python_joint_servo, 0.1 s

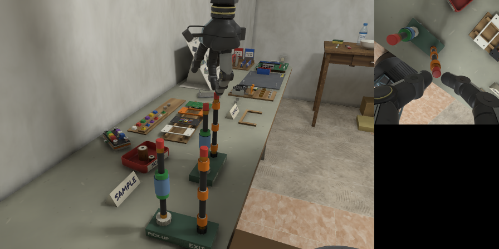R joints -26 42 -6 127 8 9 54, 540 167 260, 5 -3 -100, 77 -64 6, 13, tips 0 -19 175, 30 120 161, 0 17 177, -30 121 160. Torso joints 778. Camera 180 830 499, 51 -74 -43, -82 -57 0
arm.servo_j([-0.460, 0.738, -0.110, 2.214, 0.142, 0.156, 0.935])
arm.gripper.move(0.013)
arm.move_thumb(0.000, -0.019, 0.175)
arm.move_index(0.030, 0.120, 0.161)
arm.move_middle(0.000, 0.017, 0.177)
arm.move_ring(-0.030, 0.121, 0.160)
torso.move(0.778)

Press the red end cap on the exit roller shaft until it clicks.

arm.gripper.move(0.025)
arm.move_thumb(0.000, -0.026, 0.176)
arm.move_index(0.030, 0.125, 0.157)
arm.move_middle(0.000, 0.024, 0.179)
arm.move_ring(-0.030, 0.124, 0.158)
